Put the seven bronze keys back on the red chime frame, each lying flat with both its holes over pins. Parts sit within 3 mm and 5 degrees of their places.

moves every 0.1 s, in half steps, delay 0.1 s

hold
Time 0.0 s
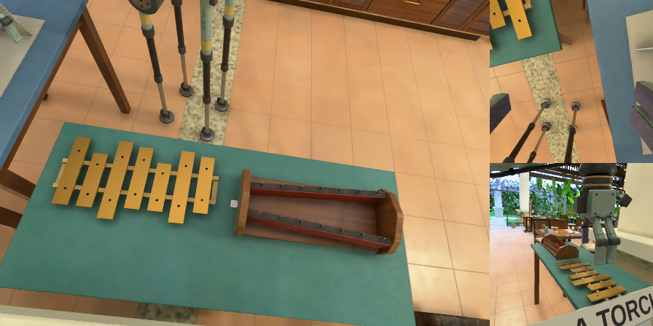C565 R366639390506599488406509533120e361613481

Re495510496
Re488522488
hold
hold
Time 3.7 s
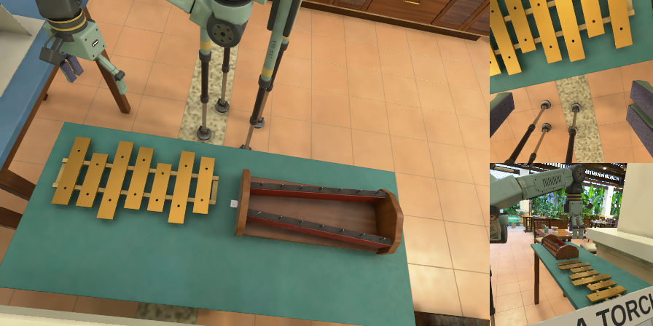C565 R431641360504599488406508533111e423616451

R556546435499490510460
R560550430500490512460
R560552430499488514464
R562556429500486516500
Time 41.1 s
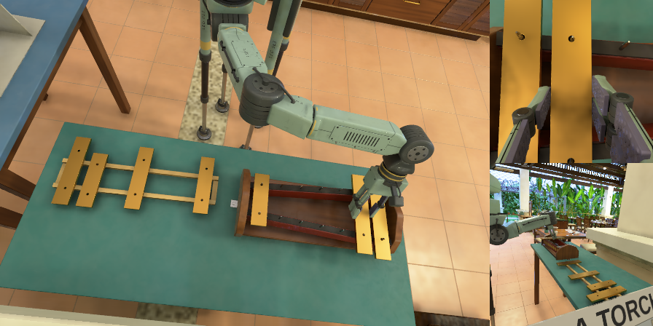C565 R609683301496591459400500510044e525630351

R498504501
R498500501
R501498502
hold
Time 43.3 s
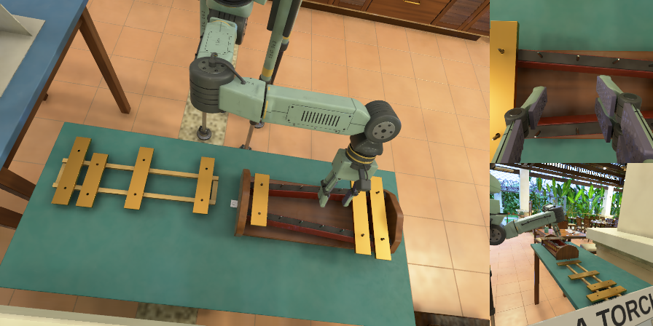C565 R579669305496591458400500509054e494621352

R387502515
R386502513501500502500
R388500512
R389502514
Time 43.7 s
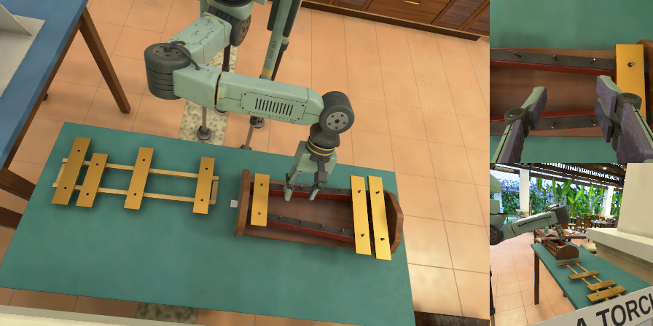C565 R555669309496591458400500509054e471621358

R386502516
R386502516500500500500e404522561
R389500514
R386500513
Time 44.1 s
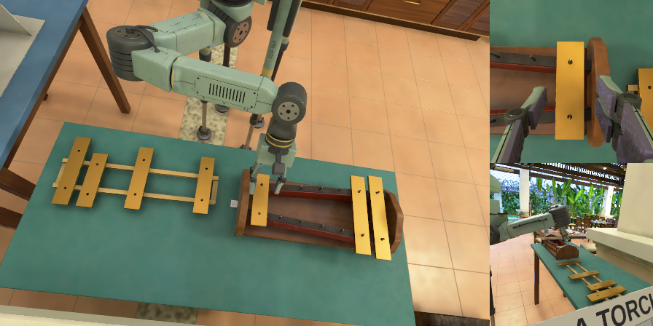C565 R532669312496591458400500509054e450623370

R386502513
R389502514
R389504514501498502500
R387504515
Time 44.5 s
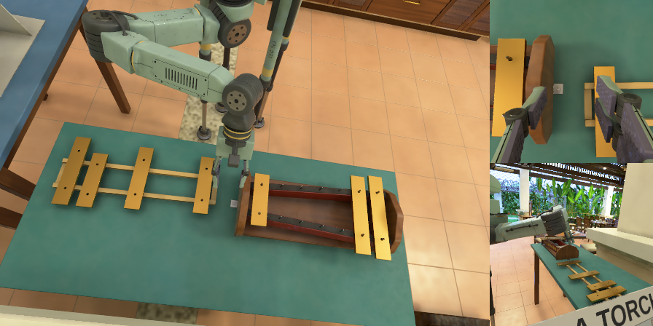C565 R508669315497591458400500509054e433628387

R389506514
R388506512
R389506514e461536582
R389506514500500500500
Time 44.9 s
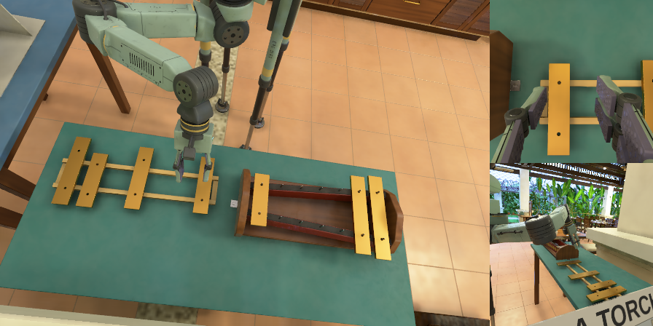C565 R484671318497591458400500508054e422634405

R389508514
R387508515
R389508514
R387508515
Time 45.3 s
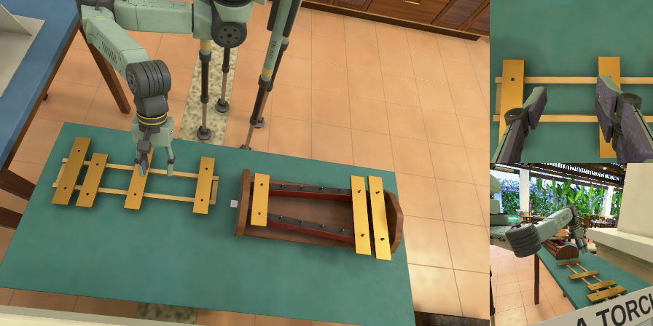C565 R460672322497591458400500507054e417641422

R387508515
R389508514498500501500
R386508513
R389508514
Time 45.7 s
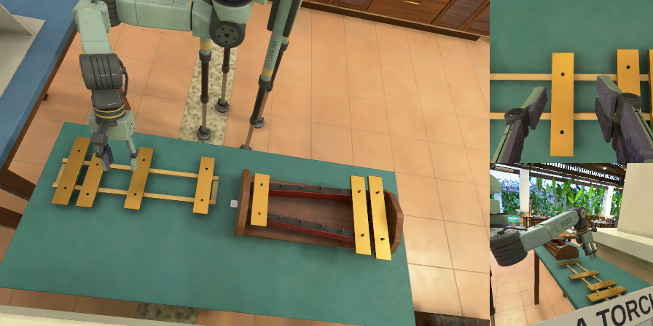C565 R436674325497590457400500507054e415646434

R387508515
R389510514e500520519
R393516514
R402530513
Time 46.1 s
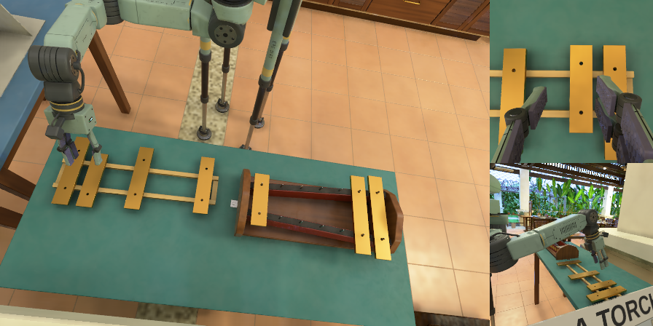C565 R413676328497590457400501507054e415650440

R417544511
R448554506
R474554504
R491542501
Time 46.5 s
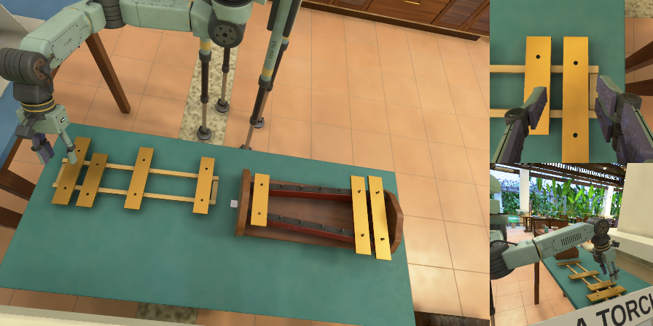C565 R396684331497590457400501507054e415655442

R499524498
hold
hold
hold
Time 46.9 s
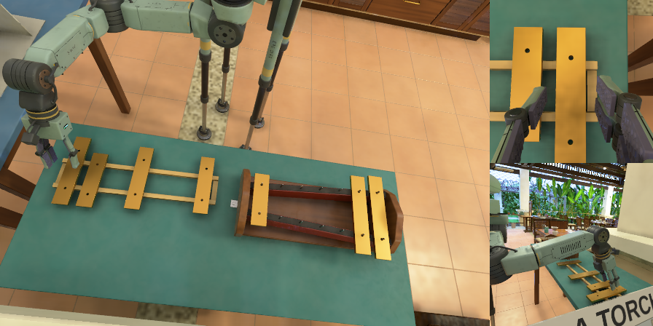C565 R395690331497590457400500507054e415658443

R500500500
hold
R500510500
R501524502
R501536502
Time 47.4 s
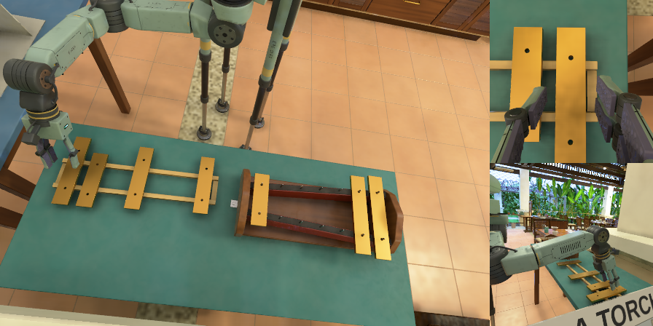C565 R395691331497590457400500508054e415659443

R500542500
R500540500
R500532500
R501526502
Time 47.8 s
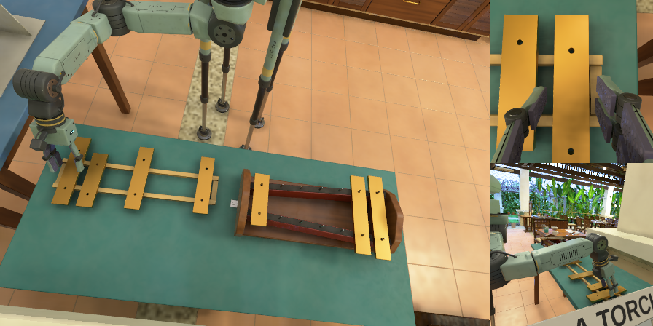C565 R395699331497590457400500507054e416663444

R501518502
R500508500
hold
R500500500500498500480
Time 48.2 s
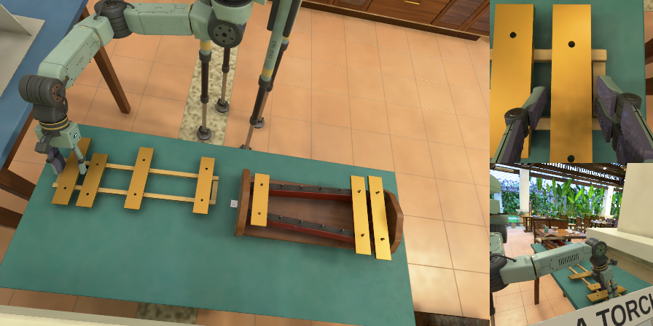C565 R395703331497590457400500508054e416665444

hold
hold
hold
hold
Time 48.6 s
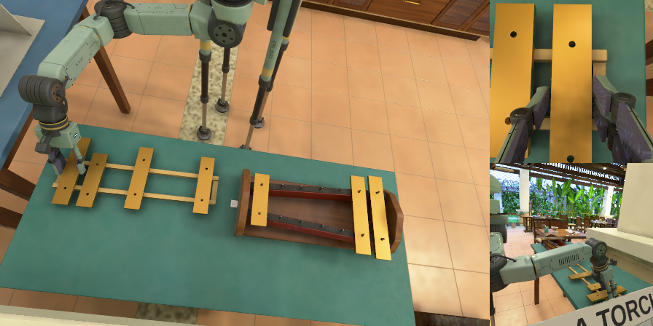C565 R395703331497590457400500507044e416665444

hold
hold
hold
R500482500
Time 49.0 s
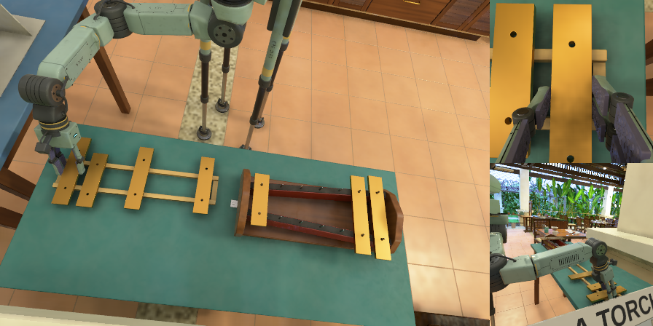C565 R395703331497590457400500507044e416665444

R502464499
R512440497
R529426498
R560432494
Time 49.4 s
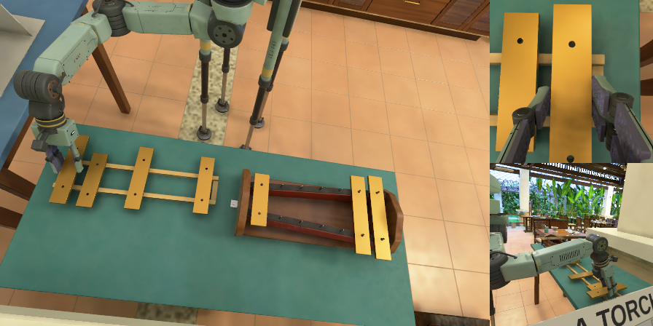C565 R396697331497590457400500507044e416662443

R587446489e498478492
R605460485e498488482
R610470484e498490478
R614474484499500498500e498482478
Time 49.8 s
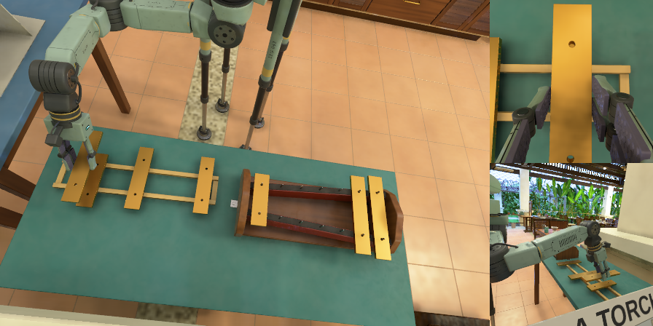C565 R412686329496590457400500507044e415656442

R614476487
R609474487
R611476486500500500500
R610474484
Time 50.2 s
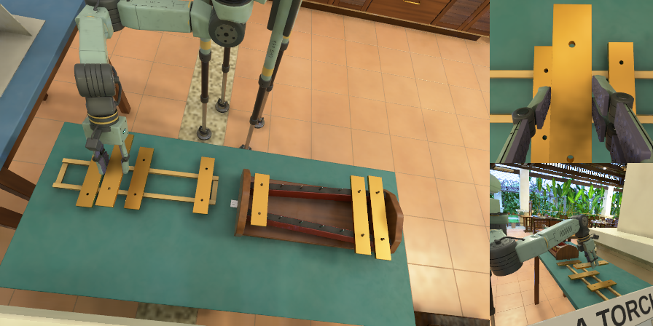C565 R436682325497590457400500508044e415652435

R613474485
R611474486
R613474485
R613474485
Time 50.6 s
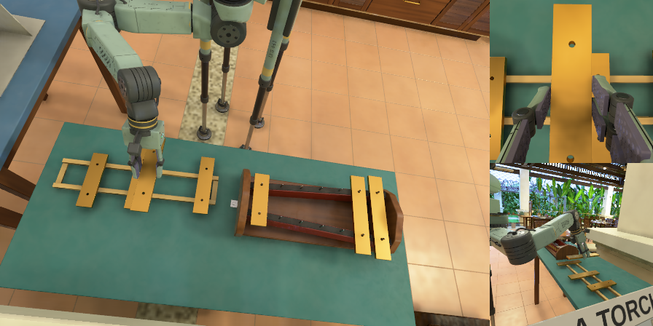C565 R459677322496590457400500508044e416645422

R614476487e528472415
R609476487
R614476487499500498500
R611478486
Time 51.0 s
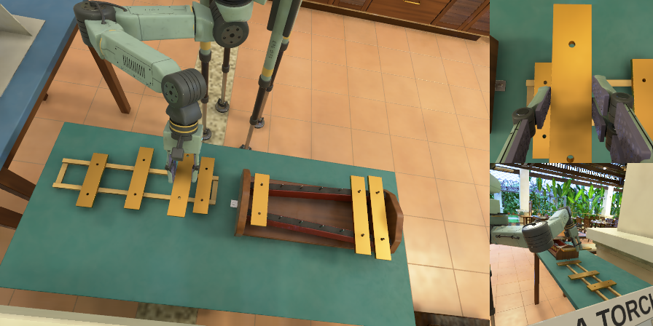C565 R483673318496590457400500508044e422638405

R614482487
R613486485
R613490485
R613492485
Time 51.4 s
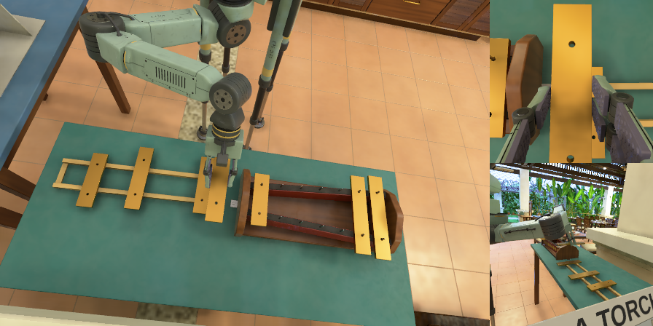C565 R507670315496590457400500509044e433630386

R613494485
R614494487e586488426
R614496487e592490432
R614496487
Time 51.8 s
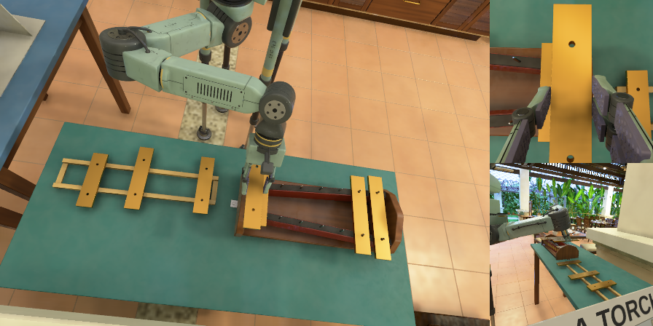C565 R531669311496590457400500509044e450626369

R615494486
R614494487
R612494488497502499500
R613496485
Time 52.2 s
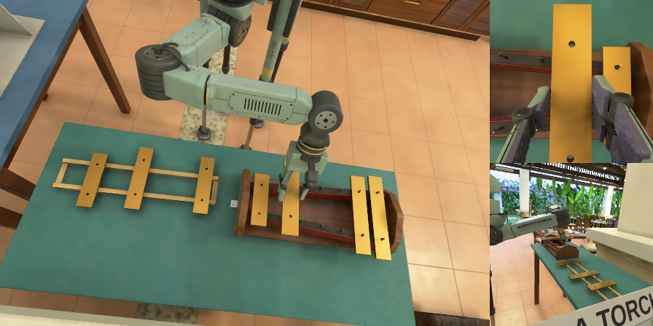C565 R556670308496591458400500509044e471623357

R615494486
R609500487
R605506487
R586514487
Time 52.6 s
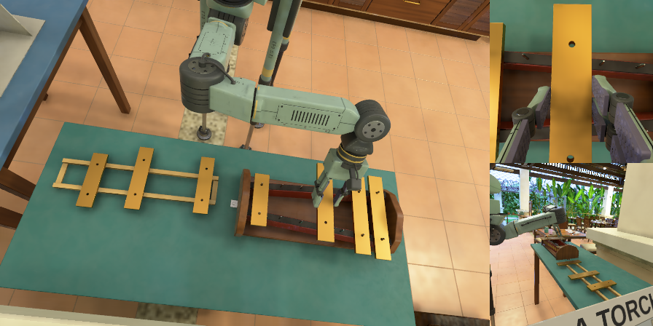C565 R579670304496590457400500510044e494623351

R563520492
R535522495
R515520498
R503510498
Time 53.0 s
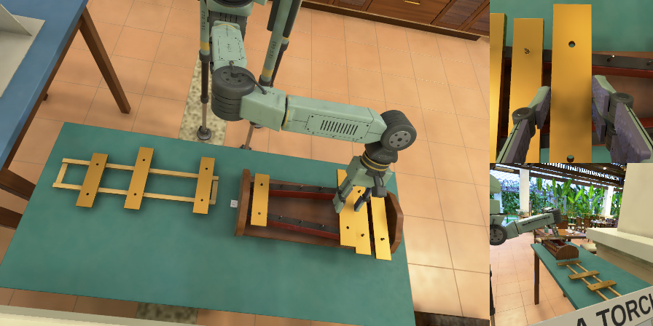C565 R594675302496590457400500509044e509625350

hold
hold
hold
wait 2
R498494501
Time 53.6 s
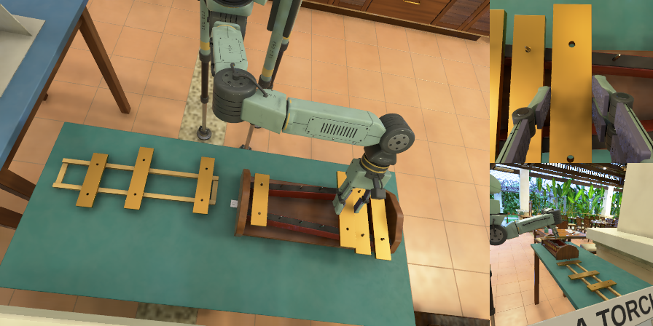C565 R594677302496590457400500509044e509626349

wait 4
R499500503
R499504503
R498508501
R498506501
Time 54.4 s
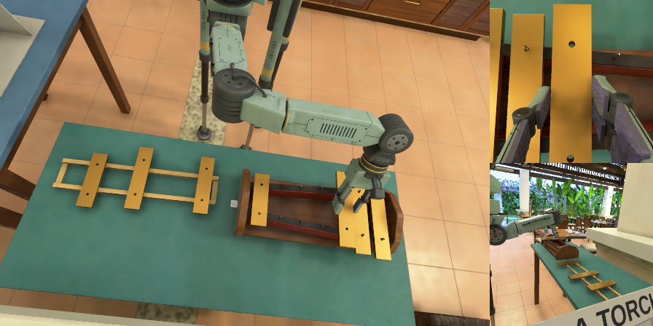C565 R594677302496590457400500509044e508627349

R499506503
R501506502
R501506502
R500506500
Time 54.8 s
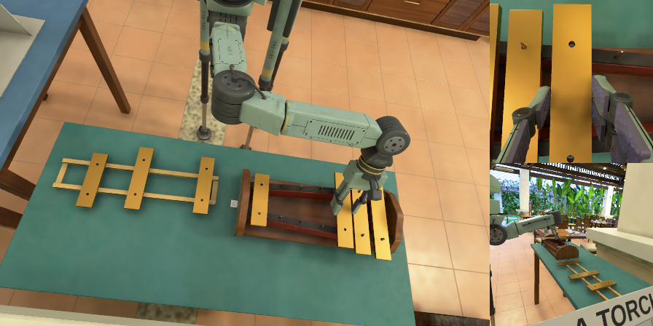C565 R594680302496590457400500509044e508628349

R498506501
R499506503
R499506503
R501506502
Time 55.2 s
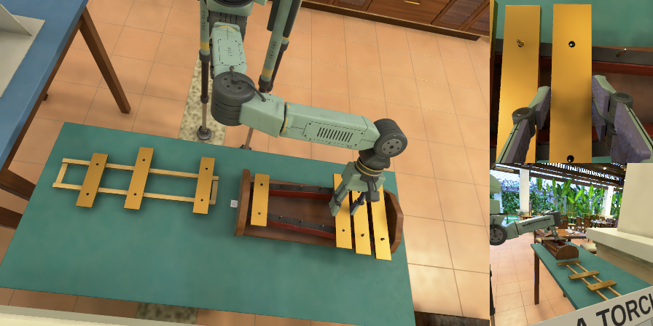C565 R594682302496590457400500509044e508629349

R500504500
R501504502
R501502502
R501502502
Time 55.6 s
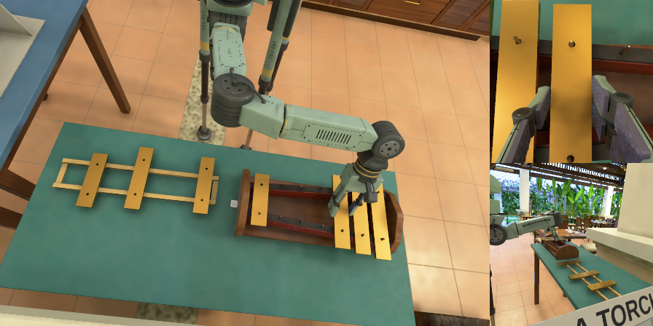C565 R594684302496590457400500509044e508630348

R498498501
hold
hold
hold
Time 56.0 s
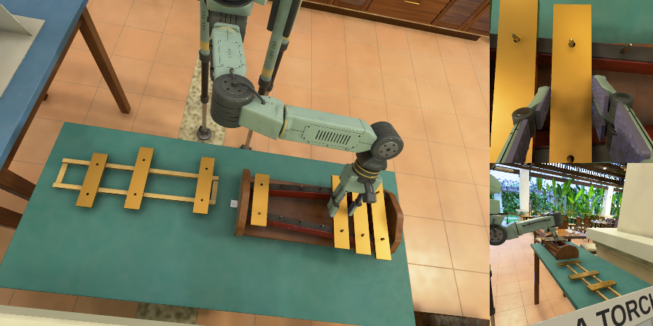C565 R594685302496590457400500509044e508630348

R500500500500500500510
R500500500500500500505
hold
hold
R500496500
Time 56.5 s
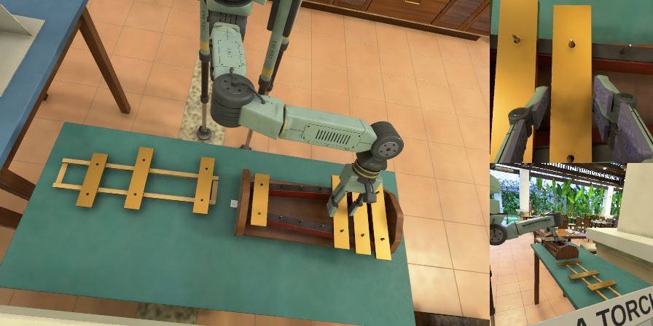C565 R594685302496590457400500509049e508630348

R500482500
R497464502
R488446503
R470440504500500500505e473476505
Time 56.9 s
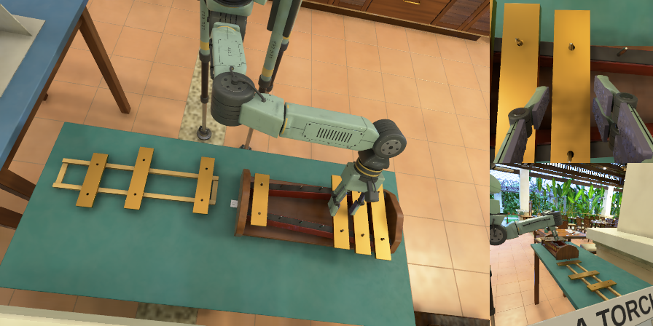C565 R594681302496590457400500509049e508629349

R441448508e443480507
R414462513
R397480516
R393492516
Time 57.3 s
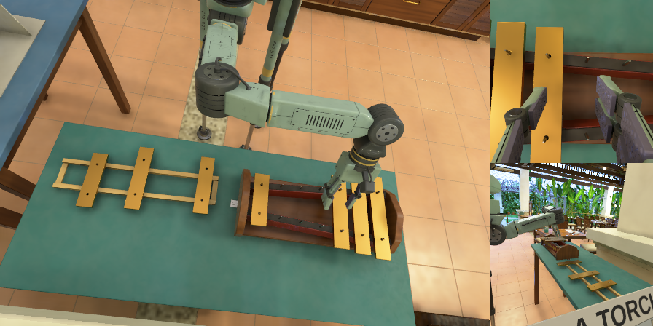C565 R582670304496590456400500509054e497624351

R393498516503500501500
R390500516
R390502516
R390502516
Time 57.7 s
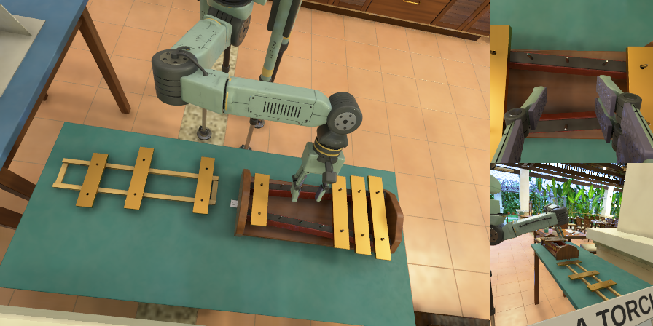C565 R557669308497590457400501509054e469623358

R391502518e403514548
R389500519503498501500
R388502517
R388502517
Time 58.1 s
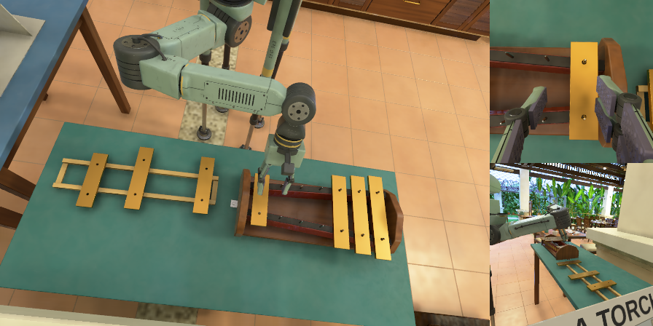C565 R534669312497590457400501508054e448626371

R393502516
R388502517
R389502519
R388506517503500501500e437532581
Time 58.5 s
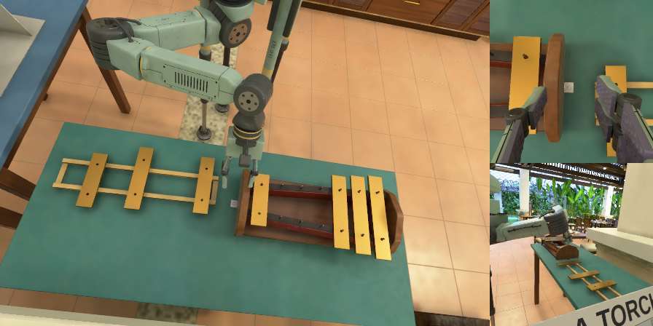C565 R514669316497590457400501508054e436629382

R390508516e442536582
R391510518e449534585
R391512518501500502500e456532585
R393512516e466532579
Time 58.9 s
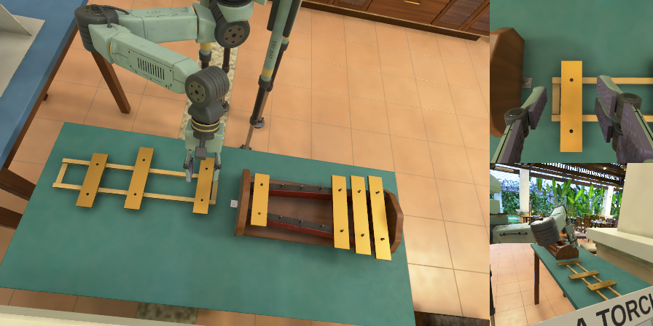C565 R490671319498591458400501507054e423636401

R390514516
R393514516
R393516516503500501500
R396524517
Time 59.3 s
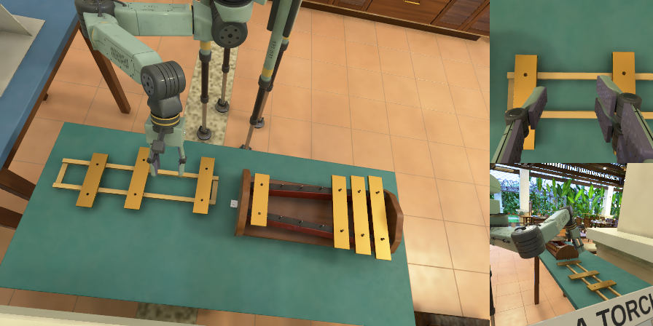C565 R467674323497591458400500507054e417643418

R404538516
R423550512
R450556507
R472554503
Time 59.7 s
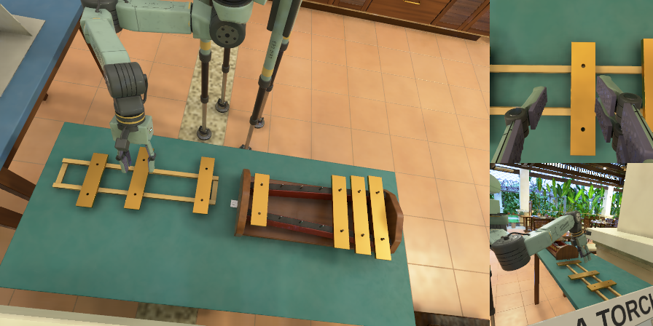C565 R448681327498591459400501507054e415651431

R489542502
R498526501
hold
R500502500
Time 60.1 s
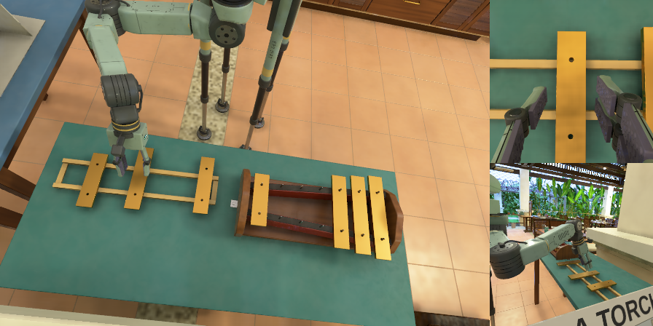C565 R444690327497591459400500507054e415656434

hold
hold
R500514500
R500526500
R500538500
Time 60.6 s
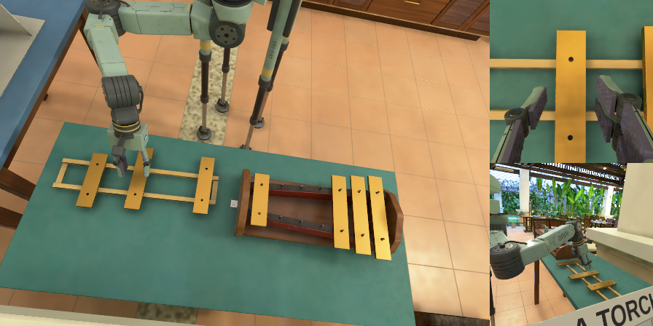C565 R444691327497591459400500507054e415656434

R503542501
R503538501
R500530500
R498522501
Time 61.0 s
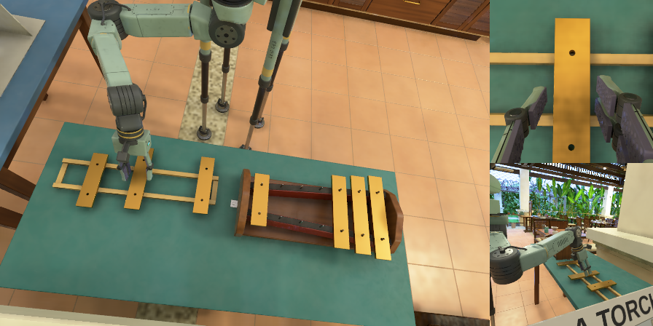C565 R444699327497591459400500507054e415661435

R500514500
R500508500
hold
hold
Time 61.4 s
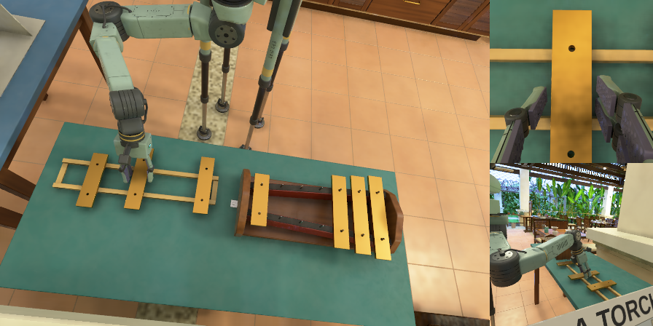C565 R444703327497591459400500507054e416662436

R500498500500500500480
hold
R500500500
hold
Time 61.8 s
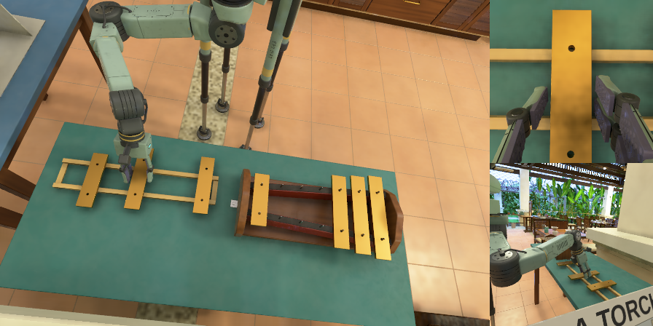C565 R444703327497591459400500507045e416662436

hold
hold
hold
hold
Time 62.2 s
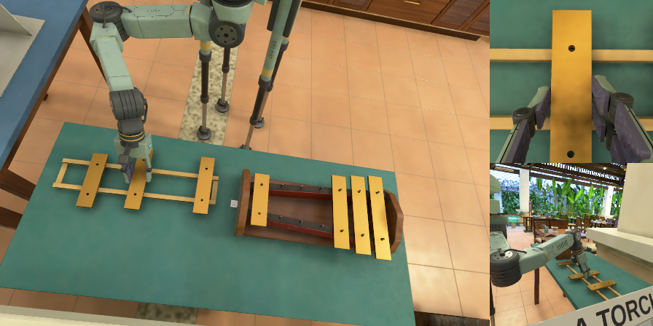C565 R444703327497591459400500507044e416662436

hold
hold
R500502500
R500504500
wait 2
R500486500
R502468499e499488494
R514440496e498476485
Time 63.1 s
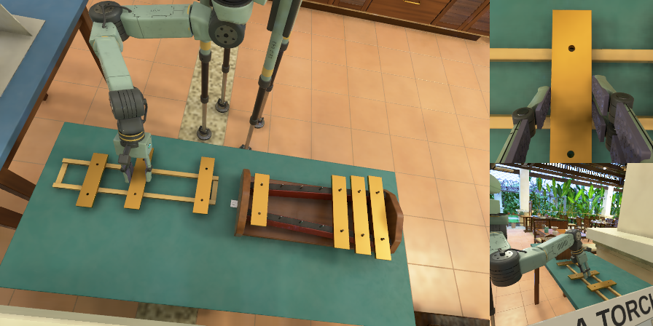C565 R444701327497592460400500507044e415661435

R530422496
R558422491
R583432487
R598448484
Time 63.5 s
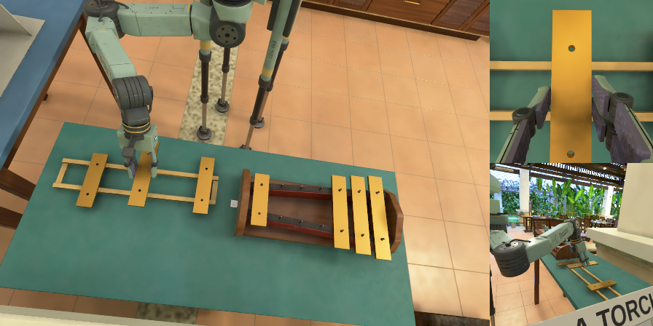C565 R453688326497591460400500507044e415655430

R607454484
R604458483
R607458484
R607460484
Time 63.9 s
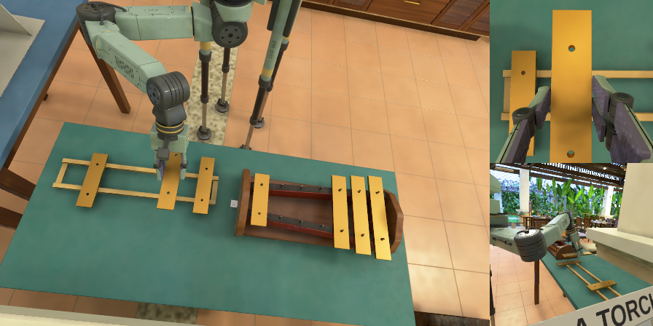C565 R475679322497592460400500507044e418646414

R606464482e541464409
R609466482
R609470482499502498500
R609478482
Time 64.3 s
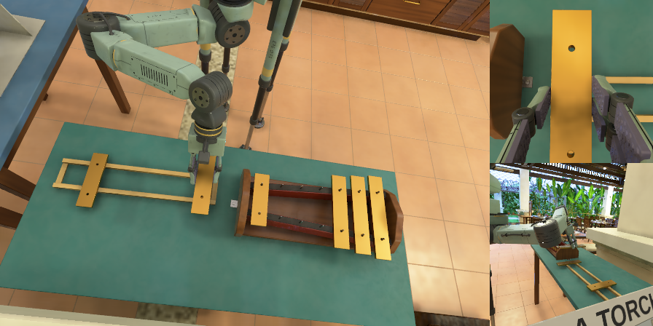C565 R497672318497592460400500508044e426637395

R609484482498500501500
R612490483
R612494483
R612496483499500498500e583488428
